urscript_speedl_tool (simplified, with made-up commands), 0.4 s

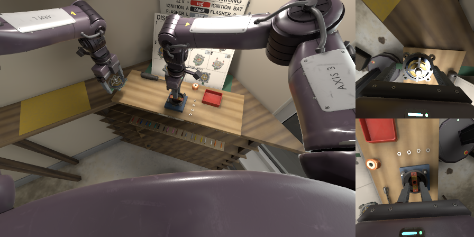R -5 501 426, 0 100 0, -33 0 -94, 26. L -296 483 476, 0 100 0, 32 0 95, 98. Base. Camera 590, 0 86 50, 100 0 0

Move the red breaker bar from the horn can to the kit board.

right: speedl(in_tool([0.000, -0.002, 0.054, 0.02, 0.00, 0.00]), a=5)
right: rq_move(193)
left: speedl(in_tool([0.000, 0.000, 0.000, 0.00, 0.00, 0.00]), a=5)
left: rq_move(39)
set_base([0.000, 0.000, 0.000])
